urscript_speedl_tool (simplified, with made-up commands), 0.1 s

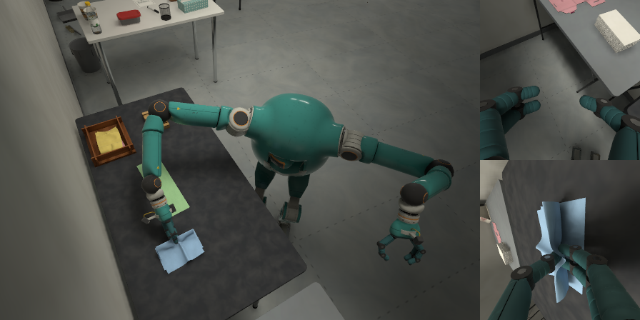R -208 1103 479, 36 70 -61, -36 71 61, 0, tips 0 -6 146, 12 5 148, -12 5 148. L 559 948 354, -4 82 -58, -100 0 7, 56, tips 0 37 134, 12 -36 136, -12 -36 136. Base. Camera 1136, 3 78 62, 100 -4 0

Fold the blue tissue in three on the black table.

right: speedl(in_tool([-0.020, 0.027, -0.020, 0.00, 0.00, 0.00]), a=5)
right: rq_move(255)
right: set_thumb([0.000, 0.000, 0.000])
right: set_index([0.000, 0.000, 0.000])
right: set_middle([0.000, 0.000, 0.000])
left: speedl(in_tool([0.000, 0.000, 0.000, 0.00, 0.00, 0.00]), a=5)
left: rq_move(143)
left: set_thumb([0.000, 0.000, 0.000])
left: set_index([0.000, 0.000, 0.000])
left: set_middle([0.000, 0.000, 0.000])
set_base([0.000, 0.000, 0.00])
